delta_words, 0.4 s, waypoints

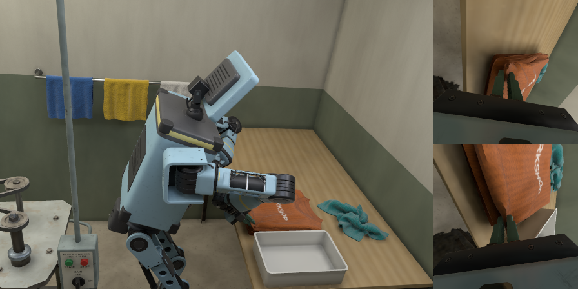R 273 1121 1388, 71 68 14, 67 -73 13, 7. L 237 1121 1603, 73 67 10, 66 -74 11, 9. Base. Camera 1981, 5 47 88, 99 -11 0

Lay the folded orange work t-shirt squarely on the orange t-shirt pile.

R left 9 down 2 near 2 tipnear 1 tipleft 4 close 3 L left 10 down 3 away 1 tipleft 5 close 3 B500500500
